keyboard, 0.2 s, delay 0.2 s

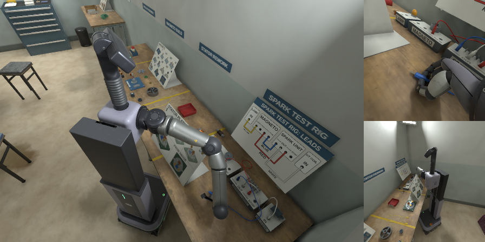R 197 985 361, -33 90 29, 69 2 72, 2, tips 15 28 90, 15 48 92, 5 37 54, -8 34 49. Base. Camera 986, 2 73 68, 100 -3 0

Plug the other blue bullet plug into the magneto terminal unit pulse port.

> d8 r15 w14 k3 q13 l1 x2 thumb 0 1 -1 index 0 -1 -1 ring 0 1 -1
